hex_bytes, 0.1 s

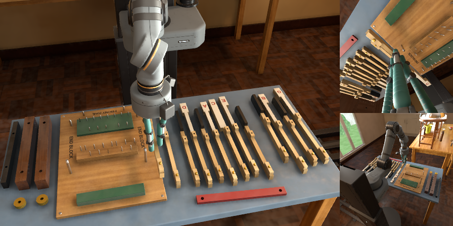R -49 726 671, 0 100 0, -98 0 -20, 20. Base. Camera 840, 0 67 74, 100 0 0

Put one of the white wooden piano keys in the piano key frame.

8048CF841800800800E75800800800
